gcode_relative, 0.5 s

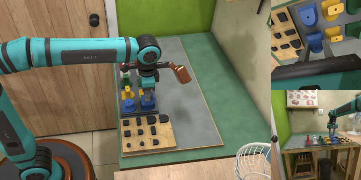R 597 74 89, 0 0 -100, -1 100 0, 37. Base. Camera 520 -623 823, 3 70 -71, 100 -8 -4

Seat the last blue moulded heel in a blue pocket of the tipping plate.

G91 G1 X-0.3 Y-0.7 Z-11.6 A0.0 B0.0 C0.0 S27.5
